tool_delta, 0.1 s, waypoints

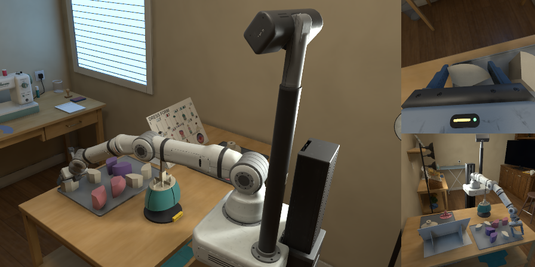R -597 926 1426, -50 76 42, 70 7 71, 83. Base. Camera 977, 2 42 91, 100 -4 0

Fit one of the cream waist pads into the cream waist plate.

R507499492500500501494 B500500500
